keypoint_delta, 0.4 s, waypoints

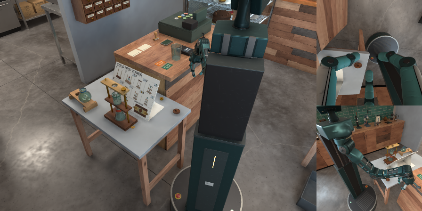R 245 955 1422, 5 98 -19, 51 -19 -84, 46, tips 0 -31 153, 27 15 152, -27 15 152. Base. Camera 1181, -2 66 75, 100 3 0

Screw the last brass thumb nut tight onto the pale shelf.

R500562500497502504502500497t500500500i500501500m500500500 B500500500
